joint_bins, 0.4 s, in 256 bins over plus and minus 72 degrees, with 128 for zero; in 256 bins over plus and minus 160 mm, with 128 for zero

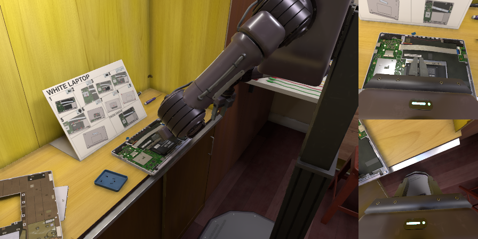R joints -18 25 -24 113 -31 -78 81, 324 -153 845, 16 -5 -99, -32 -95 0, 50. L joints 34 37 -97 89 26 -50 -105, 480 117 816, 72 -2 -70, -2 -100 0, 3. Torso joints 872. Base. Camera -65 881 1501, 42 -73 -54, -85 -52 5

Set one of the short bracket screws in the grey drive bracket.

128 128 128 128 128 128 128 117 128 122 113 121 162 133 116 13 128 128 128 128
